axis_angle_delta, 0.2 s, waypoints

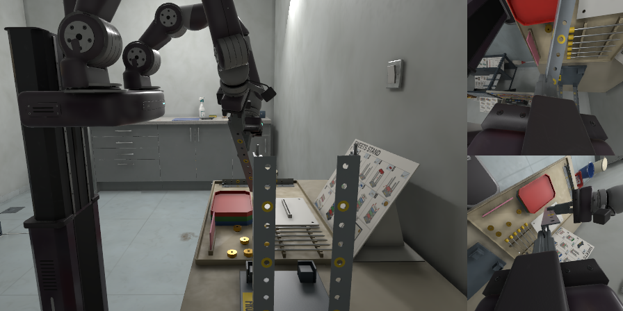R 383 -54 356, 8 63 -77, 28 73 62, 2. L 394 67 250, -18 -49 -85, 94 -34 0, 2. Base. Camera 371 -900 444, 0 98 -20, 100 0 -1

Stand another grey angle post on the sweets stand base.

right position: 0.0 0.0 0.0; rotation: -0.48 -0.55 -0.68 0.1; gripper: 0.0
left position: 0.0 0.0 0.0; rotation: -0.53 -0.66 0.53 0.1; gripper: 0.0
base: 0.0 0.0 0.0
